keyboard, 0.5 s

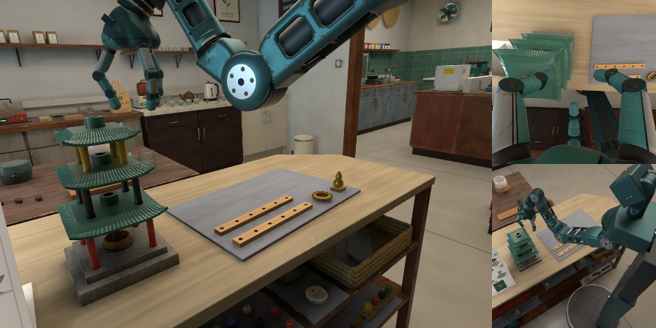R -205 47 573, -1 100 0, 98 0 19, 72, tips 0 -44 152, 38 22 153, -39 22 152. Base. Camera 360, -1 30 95, 100 4 0

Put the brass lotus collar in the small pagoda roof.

> d91 f42 w70 e13
